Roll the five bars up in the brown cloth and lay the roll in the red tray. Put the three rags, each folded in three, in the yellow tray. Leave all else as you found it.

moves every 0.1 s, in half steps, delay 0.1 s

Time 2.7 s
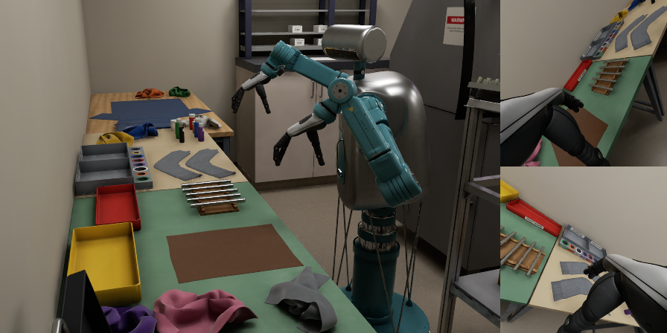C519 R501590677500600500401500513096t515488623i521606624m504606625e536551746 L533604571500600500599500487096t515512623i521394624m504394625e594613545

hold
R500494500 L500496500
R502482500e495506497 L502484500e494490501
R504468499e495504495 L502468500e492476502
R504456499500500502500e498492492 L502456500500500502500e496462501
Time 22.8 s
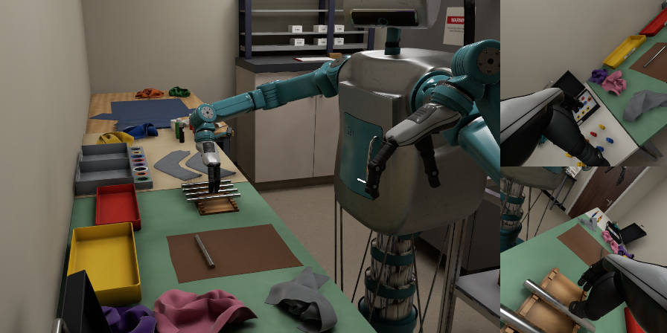C519 R471635605500600500521500402032t515523625i521570625m504570626e518576669 L561574440500600500596500528096t515512623i521394624m504394625e625585439

R500532516502490500500
R499540506
R500540502
R500526502
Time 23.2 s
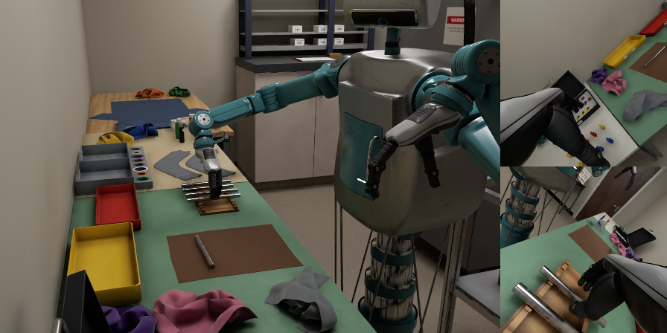C519 R471642608500600500528500404032t515523625i521570625m504570626e518578668 L561574440500600500596500528096t515512623i521394624m504394625e625585439

hold
hold
hold
Rt500507500i500495500m500494500
hold
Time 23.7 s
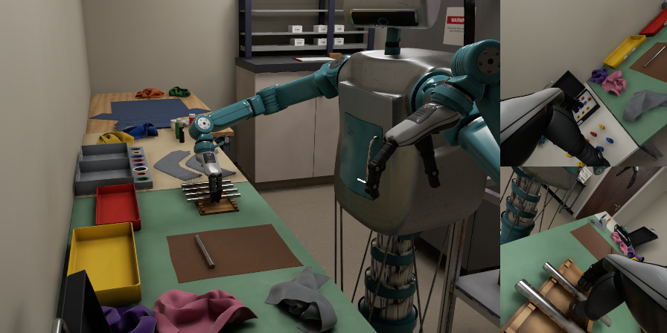C519 R471644608500600500528500404032t515523625i521570625m504570626e518579667 L561574440500600500596500528096t515512623i521394624m504394625e625585439

Ri500495500m500494500
Rt500505500i500494500m500494500
Rt500505500i500495500m500494500
Rt500505500i500494500m500494500
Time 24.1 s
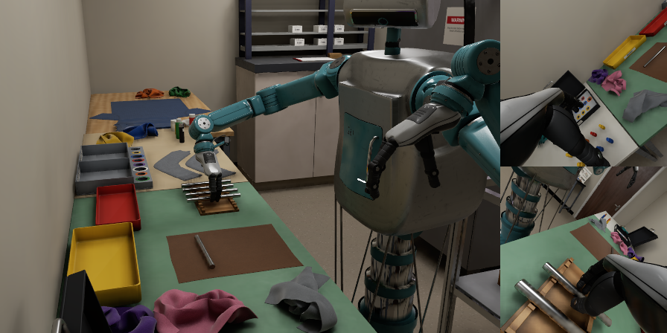C519 R471644608500600500528500404016t515531625i521563626m504562626e518579667 L561574440500600500596500528096t515512623i521394624m504394625e625585439

Rt500505500i500494500m500494500
Rt500500499i500494500m500499500
Rt500505499i500497499m500497499
R500502500t501513496i499494497m500495497
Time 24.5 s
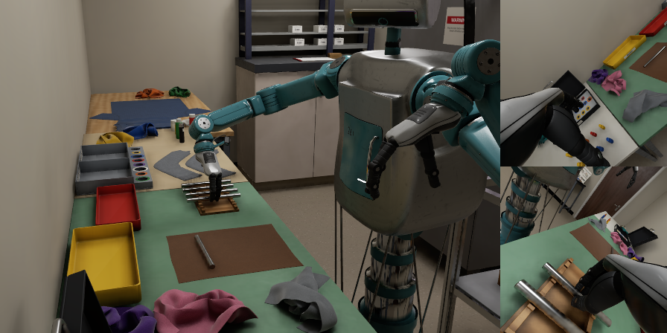C519 R471644608500600500528500404011t515532625i521558626m504558626e518579667 L561574440500600500596500528096t515512623i521394624m504394625e625585439

Rt502521493i499490495m500493496
Rt502522492i499488495m500493496
hold
Rm501493497
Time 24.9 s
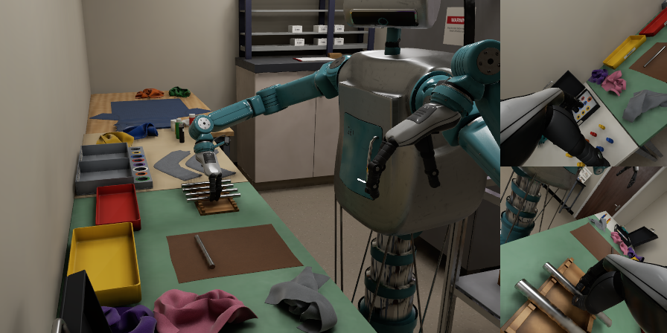C519 R471644608500600500528501404008t515534625i521557625m504558625e518579667 L561574440500600500596500528096t515512623i521394624m504394625e625585439

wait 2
R500494498
R500488498
R500476498498502500500
R501466494498504499500e500480508
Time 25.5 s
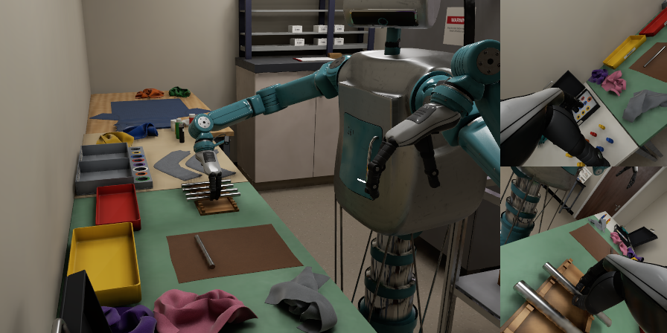C519 R471643608500600500528500404008t515534624i521557625m504558625e518579667 L561574440500600500596500528096t515512623i521394624m504394625e625585439

R500464482496510499500
R501470471496518499500
R500482459493524498500
R500492449489530498500
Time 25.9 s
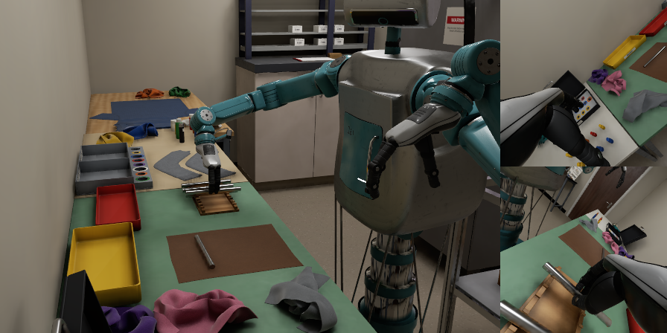C519 R471636603500600497518497402008t515534624i521557625m504558625e519576669 L561574440500600500596500528096t515512623i521394624m504394625e625585439

R502498442489534498500
R502500440490534500500
R502502440488534501500
R502502440488536501500
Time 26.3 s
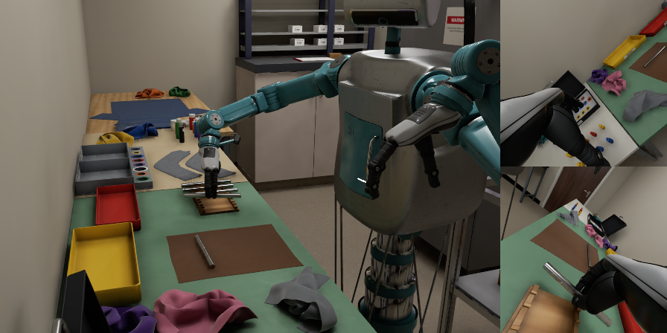C519 R471636591500599490494490401008t515534624i521557625m504558625e519578669 L561574440500600500596500528096t515512623i521394624m504394625e625585439

R502500440488536503500
R504500439489536505500
R504502439489534505500
R506502439489534505500
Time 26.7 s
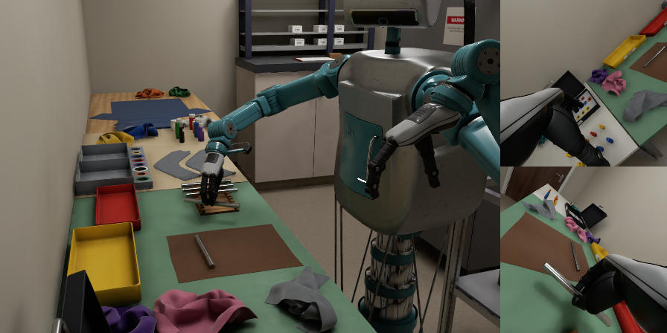C519 R471637577494598483468481407008t515534624i521557625m504558625e519580668 L561574440500600500596500528096t515512623i521394624m504394625e625585439

R505500437489536505500
R505500437489536505500
R503502437491536506500
R502502438492536508500
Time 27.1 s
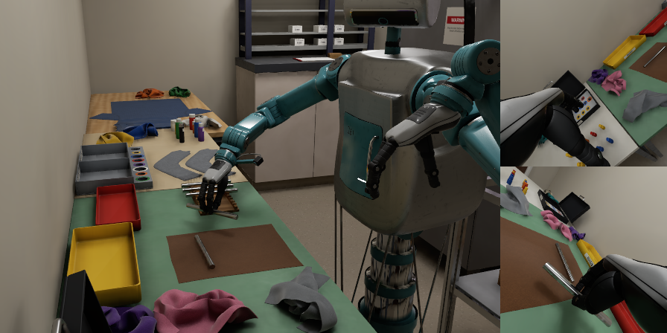C519 R472637563485596477447473420008t515534624i521557625m504558625e520589662 L561574440500600500596500528096t515512623i521394624m504394625e625585439

R502500438492536508500
R502502440492536508500
R504502439492538510500e524566420
R503504437494538510500
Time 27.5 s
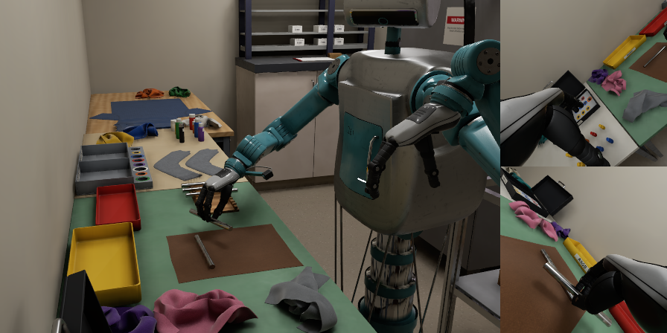C519 R472637550474594476430465438008t515534625i521557625m504558625e524605648 L561574440500600500596500528096t515512623i521394624m504394625e625585439

R503504437496536509500
R503504437496536509500
R504506441496534509500
R504510448498530509500
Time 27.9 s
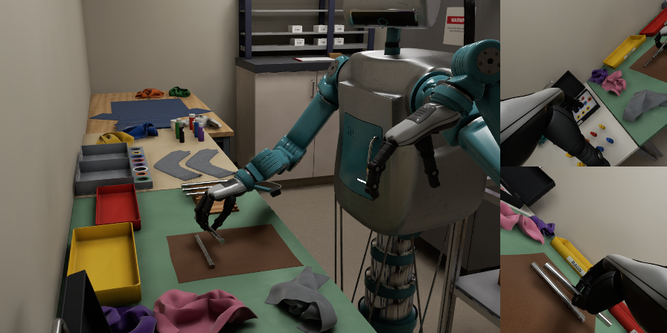C519 R472638536462590481419457461008t515534625i521557625m504558625e530616628 L561574440500600500596500528096t515512623i521394624m504394625e625585439

R505518462499522506500
R505524478499514504500
R502528491
R500526498
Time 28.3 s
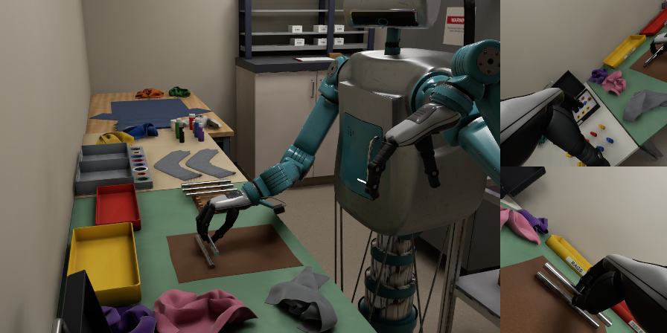C519 R473642530456589485416453473008t515534625i521557625m504558625e535619614 L561574440500600500596500528096t515512623i521394624m504394625e625585439

R500520498
R502510500
R502504500
R500500500
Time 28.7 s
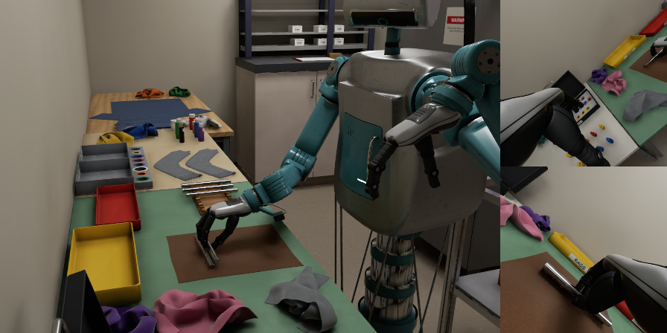C519 R473645529456589486416453473008t515534625i521557625m504558625e537620613 L561574440500600500596500528096t515512623i521394624m504394625e625585439

hold
hold
R500502500
R500506500
R500506500
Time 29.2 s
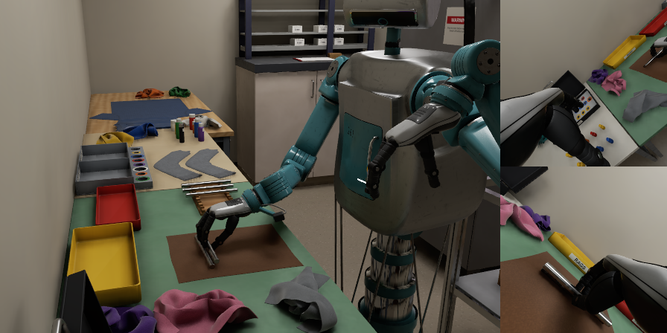C519 R473646529456588486416453473008t515534625i521557625m504558625e537620613 L561574440500600500596500528096t515512623i521394624m504394625e625585439

hold
hold
hold
hold
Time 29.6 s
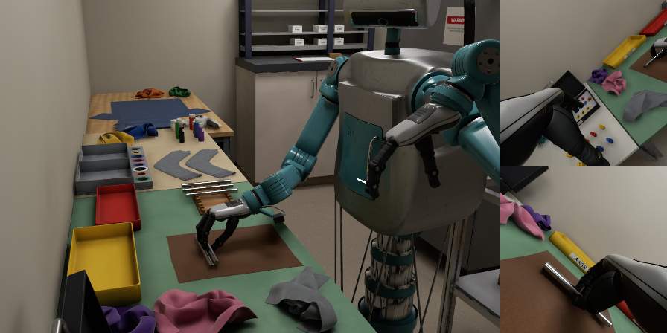C519 R473646529456588486416453473008t515534625i521557625m504558625e537620613 L561574440500600500596500528096t515512623i521394624m504394625e625585439

hold
R500502500
hold
hold
Rt501511497i500494498m500496499
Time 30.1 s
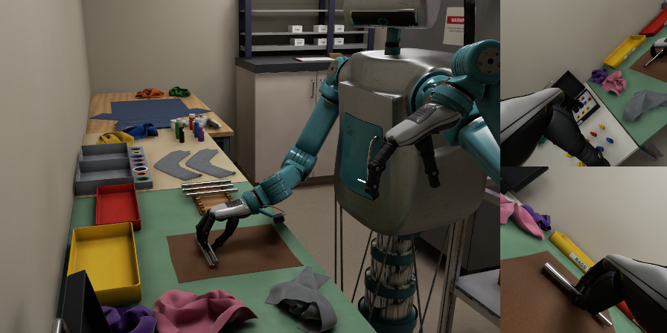C519 R473647529456588486416453473008t515534625i521557625m504558625e537620613 L561574440500600500596500528096t515512623i521394624m504394625e625585439

Rt500501500i500499500m500499500
Rt500499500i500501500m500501500
Rt500499500i500502500m500502500
Rt500499500i500503500m500502500
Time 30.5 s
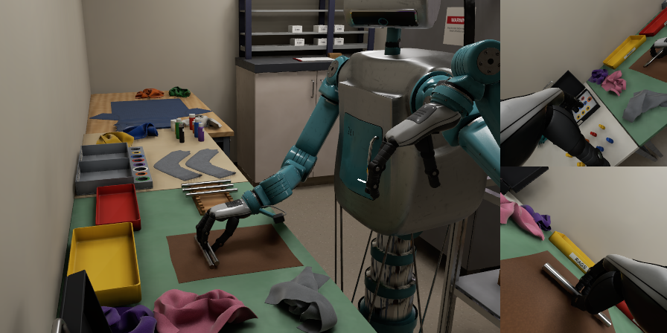C519 R473647529456588486416453473011t515532625i521558625m504559626e537620613 L561574440500600500596500528096t515512623i521394624m504394625e625585439

Rt500498500i500504500m500503500
Rt500496500m500504500
Rt500495500i500502500
Rt500495499
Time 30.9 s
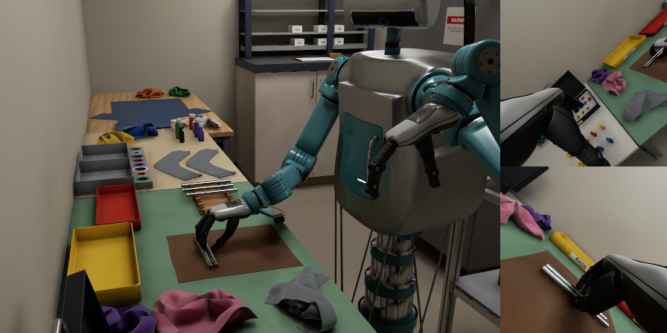C519 R473647529456589486416453473015t515531625i521562625m504562626e537620613 L561574440500600500596500528096t515512623i521394624m504394625e625585439

hold
Rt500496500
hold
hold
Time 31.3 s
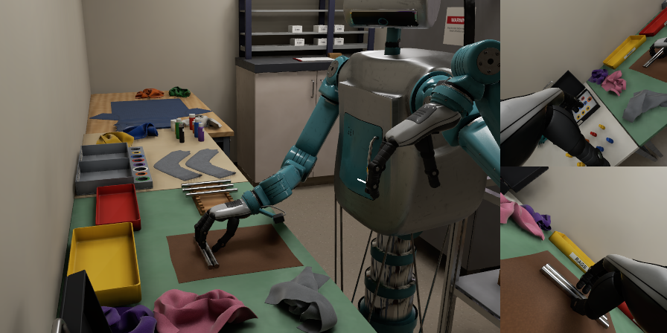C519 R473647529456589486416453473020t515529624i521562625m504564626e537620613 L561574440500600500596500528096t515512623i521394624m504394625e625585439

R500496500t500498501i500502500
R500488502t500496501i500504500m500503500
R499472504500498500500e486492510
R498458511500494500500t500499500i500503500m500503500
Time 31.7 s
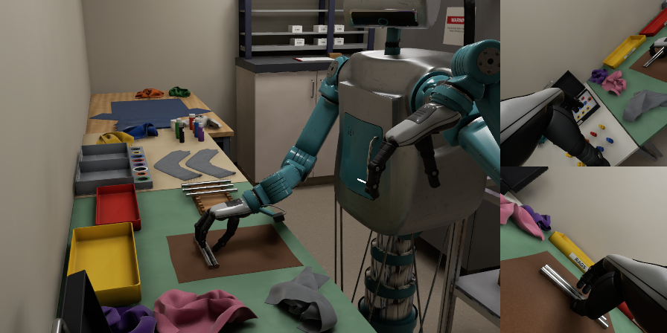C519 R473646529456589486416454473023t515526624i521564625m504564626e537620613 L561574440500600500596500528096t515512623i521394624m504394625e625585439

R497458523501488498500t500498500i500504500m500504500
R497464538503482495500t500499500i500503500m500503500
R495474555504474493500t500498500i500503500m500503500
R495486565504468491500
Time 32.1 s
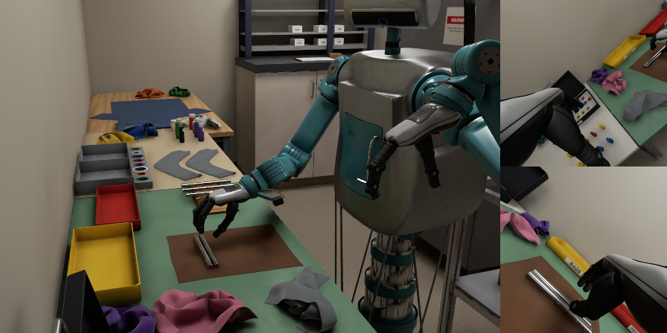C519 R473637534459589483417455465029t515524625i521569625m504569626e532618621 L561574440500600500596500528096t515512623i521394624m504394625e625585439

R494494569505466488500
R493498572506466490500e469446604
R493498572506464490500
R495498573508464490500
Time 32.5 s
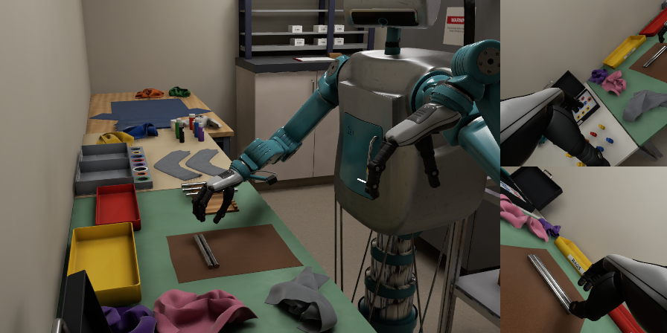C519 R472635548469593478426462444032t515523624i521570625m504571626e526609642 L561574440500600500596500528096t515512623i521394624m504394625e625585439

R495498573508464490500
R494500571508464492500
R493500572508464492500
R493500574508466492500
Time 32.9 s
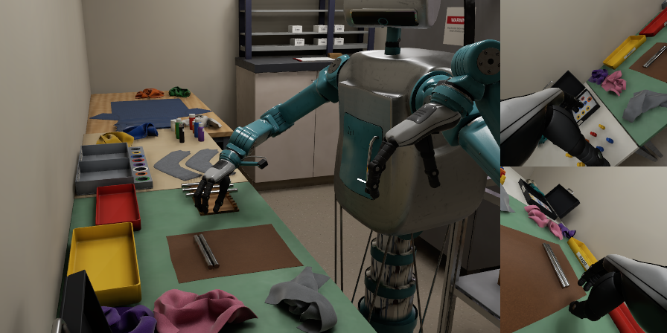C519 R471635564481596477442470424032t515523624i521570625m504571626e522594660 L561574440500600500596500528096t515512623i521394624m504394625e625585439

R493498574511466493500
R493498574511466493500
R493500572511466493500
R493500572511464495500
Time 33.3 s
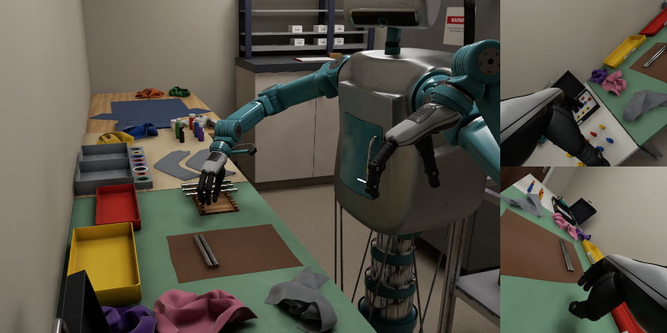C519 R471635580491598481462479410032t515523624i521570625m504571626e521578670 L561574440500600500596500528096t515512623i521394624m504394625e625585439

R494498569510464498500
R496498569510464498500
R498500568512464497500
R496500569512464497500
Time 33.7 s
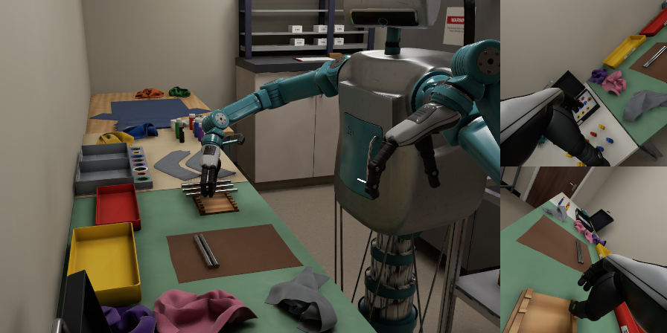C519 R470635595498599487486487402032t515523624i521570625m504571626e522575673 L561574440500600500596500528096t515512623i521394624m504394625e625585439

R496498569512464499500
R496500569513464501500
R497504564511468502500
R499510554509472502500
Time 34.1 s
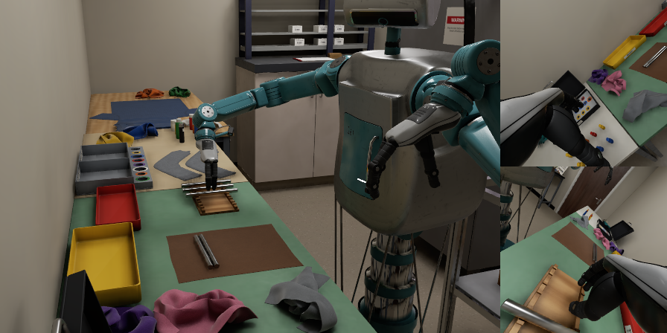C519 R469634610500600495513495401032t515523624i521570625m504571626e521574673 L561574440500600500596500528096t515512623i521394624m504394625e625585439

R499522537508482500500
R499534521506490501500
R500542508
R499542502
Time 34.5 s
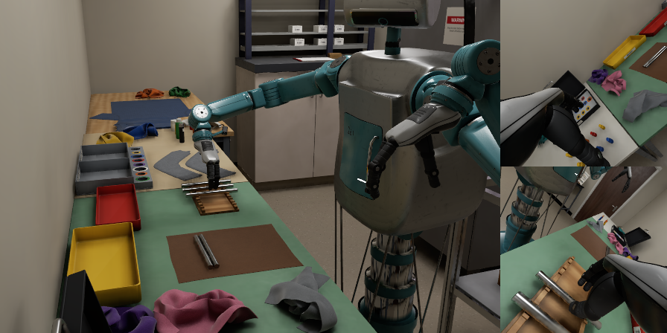C519 R469639619500600500527500404032t515523624i521570625m504571626e520575671 L561574440500600500596500528096t515512623i521394624m504394625e625585439

R500526500e494504493
R500510500
R500500500500500500500
hold
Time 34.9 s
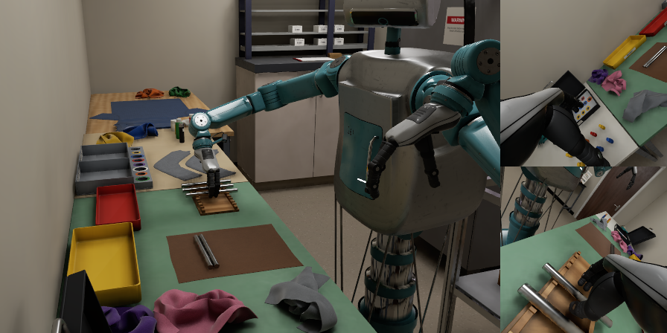C519 R469644619500600500528500404032t515523624i521570625m504571626e520576670 L561574440500600500596500528096t515512623i521394624m504394625e625585439

Rt500504500i500498500m500496500
Rt500506500i500495500m500494500
Rt500506500m500494500
Rt500505500i500495500m500494500
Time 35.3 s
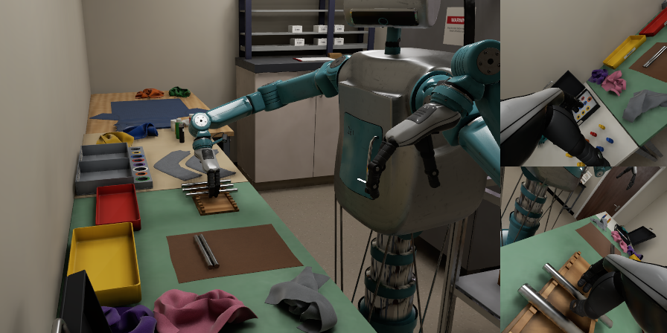C519 R469645619500600500528500404024t515527625i521567625m504566626e520576670 L561574440500600500596500528096t515512623i521394624m504394625e625585439

Rt500505500i500495500m500494500
Rt500504500i500495500m500494499
Rt500500499i500495500m500494499
Rt500499500i500495500m500494500
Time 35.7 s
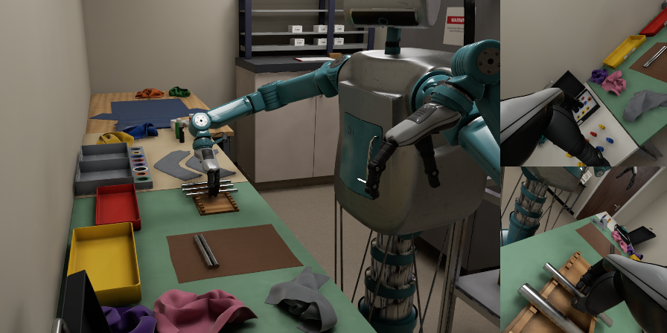C519 R469644619500600500528500404013t515532625i521561625m504559625e520576670 L561574440500600500596500528096t515512623i521394624m504394625e625585439

Ri500495500m500499500
Ri500495500m500501500
Ri500495500
Rt501506499i500497499m500497499
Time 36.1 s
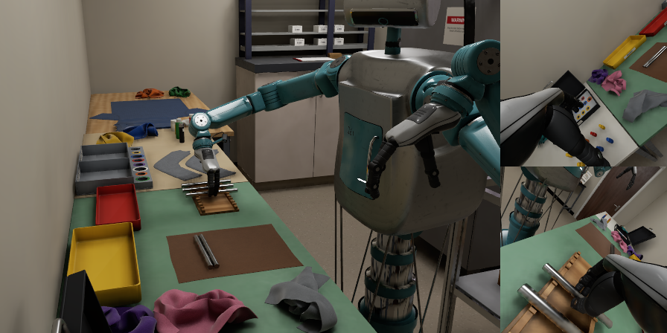C519 R469644619500600500528500404013t515530625i521557626m504558626e520576670 L561574440500600500596500528096t515512623i521394624m504394625e625585439

Rt501514496i499493497m500494498
Rt502521493i499489495m500492497
Rt502521493i499488495
Ri499487495m501492497
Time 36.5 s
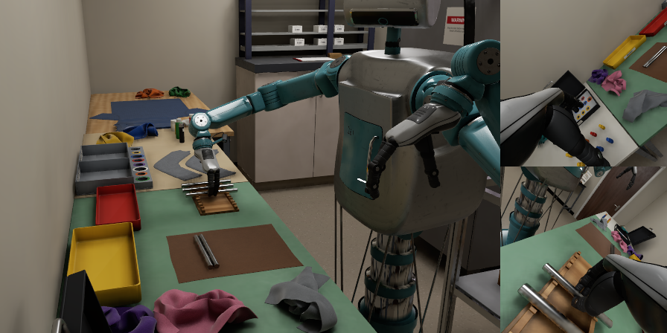C519 R469645619500600500528500404009t515532624i521556625m504556625e520576670 L561574440500600500596500528096t515512623i521394624m504394625e625585439

hold
hold
R500494500
R500488500
R499476496
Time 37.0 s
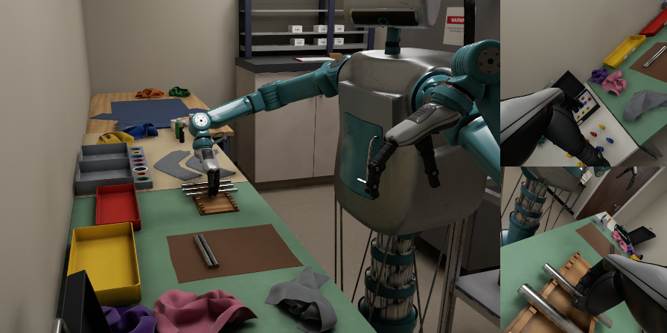C519 R469644619500600500528500404008t515532624i521555625m505556626e520576670 L561574440500600500596500528096t515512623i521394624m504394625e625585439

R500466492498504500500
R502464481496510499500
R503470468496516499500
R502482456494522499500
